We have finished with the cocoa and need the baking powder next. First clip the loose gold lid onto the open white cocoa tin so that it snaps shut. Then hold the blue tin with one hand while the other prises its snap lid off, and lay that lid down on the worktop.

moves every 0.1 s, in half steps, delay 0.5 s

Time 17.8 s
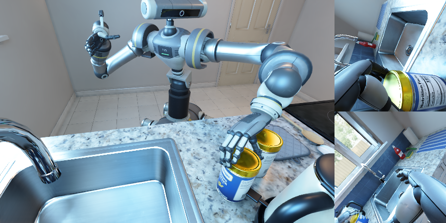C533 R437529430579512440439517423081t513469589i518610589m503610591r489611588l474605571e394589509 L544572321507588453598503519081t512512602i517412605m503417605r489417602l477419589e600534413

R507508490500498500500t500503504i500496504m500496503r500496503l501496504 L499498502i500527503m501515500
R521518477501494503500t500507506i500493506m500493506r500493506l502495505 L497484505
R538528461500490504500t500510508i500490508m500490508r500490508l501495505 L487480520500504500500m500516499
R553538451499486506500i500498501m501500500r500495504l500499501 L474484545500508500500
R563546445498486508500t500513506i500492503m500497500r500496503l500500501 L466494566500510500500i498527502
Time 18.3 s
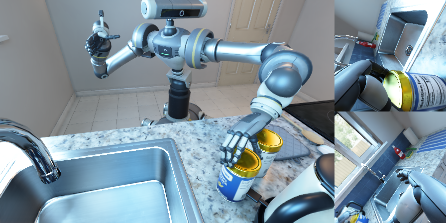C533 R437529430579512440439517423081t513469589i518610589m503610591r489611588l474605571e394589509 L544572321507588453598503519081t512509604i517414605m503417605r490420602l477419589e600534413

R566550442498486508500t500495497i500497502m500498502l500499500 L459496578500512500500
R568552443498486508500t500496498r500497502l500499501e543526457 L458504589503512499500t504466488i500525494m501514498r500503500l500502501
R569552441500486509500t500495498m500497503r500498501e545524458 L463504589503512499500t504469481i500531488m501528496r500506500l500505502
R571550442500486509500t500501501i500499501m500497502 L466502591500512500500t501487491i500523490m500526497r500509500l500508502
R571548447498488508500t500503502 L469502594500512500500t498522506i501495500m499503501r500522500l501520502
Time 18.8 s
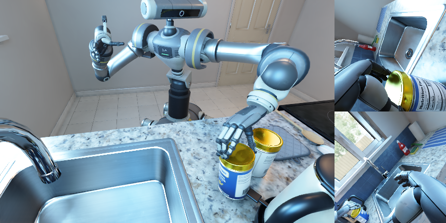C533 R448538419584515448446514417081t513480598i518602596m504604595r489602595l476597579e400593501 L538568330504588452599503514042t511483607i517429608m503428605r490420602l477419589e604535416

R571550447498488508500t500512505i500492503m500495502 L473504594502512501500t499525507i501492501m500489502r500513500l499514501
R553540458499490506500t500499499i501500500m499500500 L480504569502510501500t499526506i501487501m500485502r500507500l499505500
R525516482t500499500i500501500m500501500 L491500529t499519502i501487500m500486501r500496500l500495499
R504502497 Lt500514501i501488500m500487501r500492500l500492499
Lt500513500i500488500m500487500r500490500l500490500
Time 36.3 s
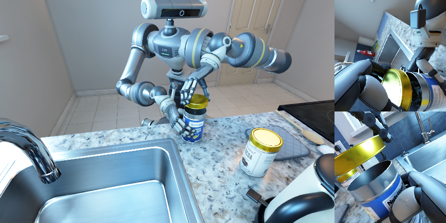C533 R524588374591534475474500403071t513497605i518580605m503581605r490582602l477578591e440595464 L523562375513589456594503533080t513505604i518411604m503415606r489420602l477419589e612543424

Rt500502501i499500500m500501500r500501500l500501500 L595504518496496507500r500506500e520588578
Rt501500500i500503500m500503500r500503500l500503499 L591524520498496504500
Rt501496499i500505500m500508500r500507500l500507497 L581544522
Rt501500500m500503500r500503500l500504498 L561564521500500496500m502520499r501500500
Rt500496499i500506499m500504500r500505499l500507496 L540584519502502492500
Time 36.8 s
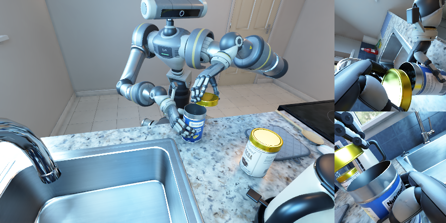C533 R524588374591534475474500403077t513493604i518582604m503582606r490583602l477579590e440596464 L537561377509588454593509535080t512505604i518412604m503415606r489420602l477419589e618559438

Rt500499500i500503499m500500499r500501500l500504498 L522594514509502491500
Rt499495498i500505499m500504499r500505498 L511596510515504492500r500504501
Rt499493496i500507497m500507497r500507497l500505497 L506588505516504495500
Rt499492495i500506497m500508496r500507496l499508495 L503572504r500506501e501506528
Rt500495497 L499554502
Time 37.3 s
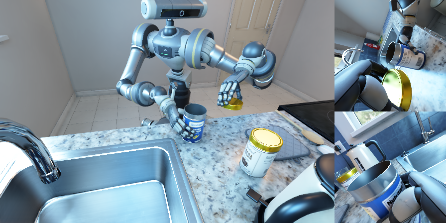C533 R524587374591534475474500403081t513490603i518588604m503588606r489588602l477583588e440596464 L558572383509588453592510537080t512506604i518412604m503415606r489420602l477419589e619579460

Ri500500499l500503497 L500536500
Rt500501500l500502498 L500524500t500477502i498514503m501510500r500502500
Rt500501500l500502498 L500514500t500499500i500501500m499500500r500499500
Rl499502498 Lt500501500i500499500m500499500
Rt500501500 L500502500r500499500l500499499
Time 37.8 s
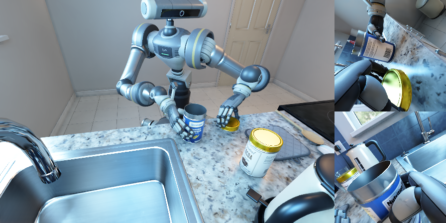C533 R524588374591534475474500403081t512481599i518597601m503595602r489596599l477591583e440595464 L560596385512592462594502535080t512506604i518412604m504415606r489421603l477419589e619582468

Li500499499m501499500r500499500l500498499
Lt500499500r500498500
Lt500503499i500496497m500495498r500494500l499494497
Lt501509496i500491494m500490495r501488498l500493496
Lt501510495i500492496r501487496l500490494
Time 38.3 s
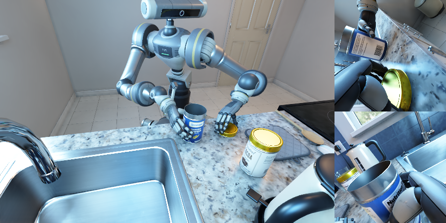C533 R524588374591534475474500403081t513482599i518596600m503597601r489598598l477592583e440595464 L560600385512592462594503535081t512509604i518410604m503413606r489420603l477419589e618583469

Li500496498m500496498l500491494
Lt500502499i500501501l499494496
R497498501 L500498500t501499501i500503502l499497498
R487494504e480488499 L500484500t500498501i500503502
R471486508e458476498 L500466500l500497498
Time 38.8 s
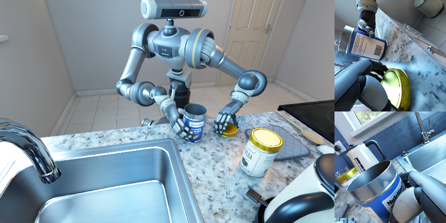C533 R524588374591534476474500403081t513483599i518596600m503597601r489598598l477592583e440595464 L560600385512592462594502535081t512514602i518404600m503406603r489410602l477415587e618583469

R456480511e448476505 L498448504
R445472514 L498434508l500499499
R442466515 L495422513
R445460514 L493420517
R451454513l500503498 L495430518
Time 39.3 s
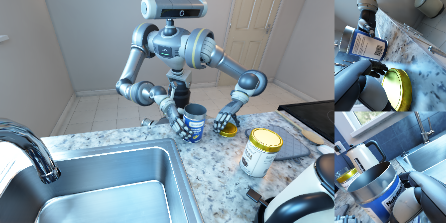C533 R521586375591534475474500403081t513483599i518596600m503597601r489598598l477592583e435593464 L560597385512592462594503535081t513516600i518405601m503404602r490404599l476407582e619582468

R459456510 L496442516
R471466508 L497458510
R482476504l500500499 L498474504
R492488503 L499488502
hold
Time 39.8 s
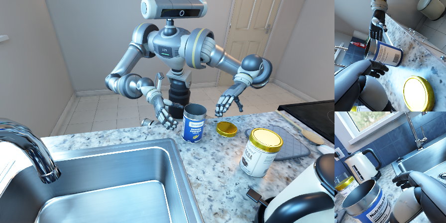C533 R506576379591534475474500403081t513483599i518596600m503597601r489598598l477593582e421586467 L559577389512592462594503535081t513516600i518405601m503404602r490404599l477408583e620577461

Rl500501500
Rl500499501
Rl500500501
R500500500
hold
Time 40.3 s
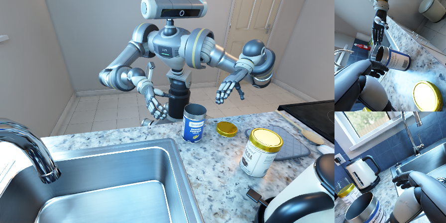C533 R502570380591534476474500403081t513483599i518596600m503597601r489598598l477594581e417583468 L559570390512592462594503535081t513516600i518405601m503404602r490404599l477408583e620575457

hold
hold
hold
hold
hold
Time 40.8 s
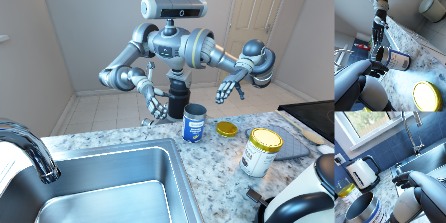C533 R502570380591534476474500403081t513483599i518596600m503597601r489598598l477595581e417583468 L559570390512592462594503535081t513516600i518405601m503404602r490404599l477408583e620575457

hold
hold
hold
hold
hold
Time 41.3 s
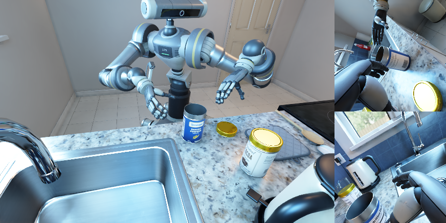C533 R502570380591534476474500403081t513483599i518596600m503597601r489598598l477594581e417583468 L559570390512592462594503535081t513516600i518405601m503404602r490404599l477408583e620575457

hold
hold
hold
hold
hold
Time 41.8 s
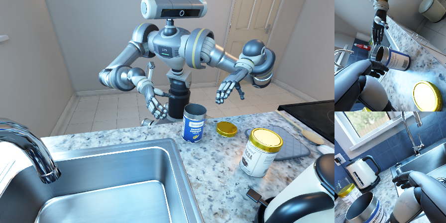C533 R502570380591534476474500403081t513483599i518596600m503597601r489598598l477594581e417583468 L559570390512592462594503535081t513516600i518405601m503404602r490404599l477408583e620575457

done
